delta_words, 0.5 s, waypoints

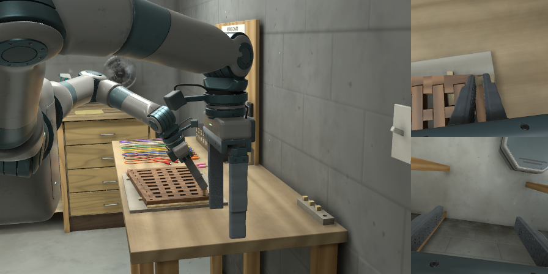R 30 286 794, 0 100 0, -21 0 98, 128. L -17 479 1629, 49 87 11, 21 0 -98, 14. Base. Camera 550, 0 19 98, 100 1 0

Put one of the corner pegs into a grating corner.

R right 0 tipaway 0 L down 13 tipaway 0 close 14 B500500500
